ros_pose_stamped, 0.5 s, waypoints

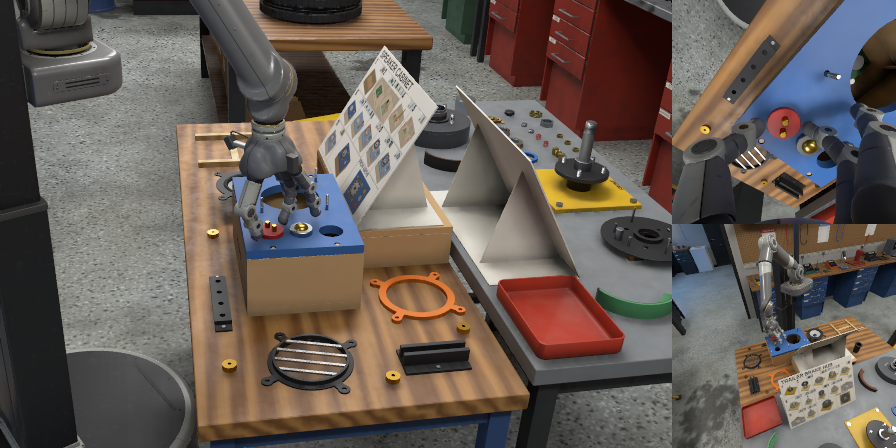R 244 -501 971, 4 1 -100, 97 24 4, 50, tips 0 -38 176, 30 95 176, 0 35 178, -30 95 176. Base. Camera -520 -1633 1694, 56 68 -47, 79 -61 5
pose: {position: {x: 0.2443, y: -0.5010, z: 0.9713}, orientation: {x: 0.617, y: 0.786, z: 0.014, w: 0.014}}
gripper: {position: 0.0499}
thumb: {thumb_x: 0.0000, thumb_y: -0.0378, thumb_z: 0.1756}
index: {index_x: 0.0303, index_y: 0.0951, index_z: 0.1762}
middle: {middle_x: 0.0000, middle_y: 0.0354, middle_z: 0.1781}
ring: {ring_x: -0.0303, ring_y: 0.0948, ring_z: 0.1762}
base: {forward: 0.0000, left: 0.0000, turn_left: 0.000}

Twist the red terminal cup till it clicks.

pose: {position: {x: 0.2448, y: -0.5008, z: 1.0052}, orientation: {x: 0.615, y: 0.789, z: 0.012, w: 0.010}}
gripper: {position: 0.0600}
thumb: {thumb_x: 0.0000, thumb_y: -0.0430, thumb_z: 0.1757}
index: {index_x: 0.0303, index_y: 0.1234, index_z: 0.1581}
middle: {middle_x: 0.0000, middle_y: 0.0408, middle_z: 0.1783}
ring: {ring_x: -0.0303, ring_y: 0.1231, ring_z: 0.1587}
